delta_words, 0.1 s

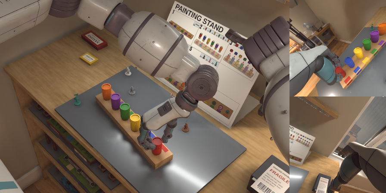R 325 596 622, 9 99 9, 82 -12 56, 119, tips 21 -14 152, 30 130 154, 6 130 155. L 40 897 731, 0 100 0, 95 0 32, 24, tips 22 -35 153, 34 -79 155, 8 -78 154. Camera 997, 0 70 72, 100 0 0

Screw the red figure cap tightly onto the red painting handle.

R right 0t500500500i500500500m500500500 L down 1 tipaway 0 open 1t500500500i500500500m500500499
